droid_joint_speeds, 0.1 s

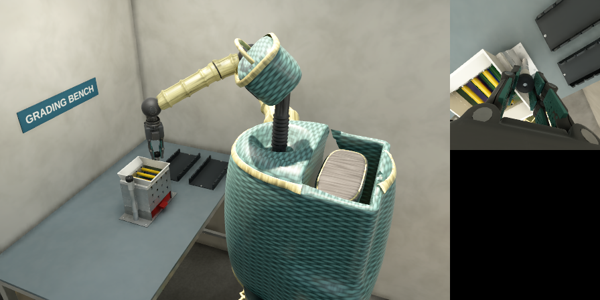R joints 127 48 40 106 109 66 90, 726 -322 226, 0 0 -100, -73 -68 0, 28. Torso joints 701. Base. Camera -201 869 1084, 38 -78 -50, -90 -43 -1

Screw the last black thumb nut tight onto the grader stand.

[0.11, -0.10, -0.18, -0.01, 0.12, -0.12, 1.45, 0.83, 0.000, 0.000, 0.000, 0.00]
